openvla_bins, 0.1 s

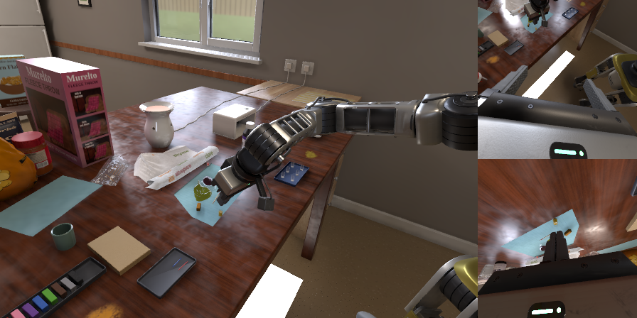R -36 94 651, -41 58 70, -70 29 -65, 0. L 150 130 194, -10 17 98, 98 17 7, 110. Camera 447, 6 -88 -47

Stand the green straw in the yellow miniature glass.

128 128 128 128 128 128 4 128 128 128 128 128 128 255
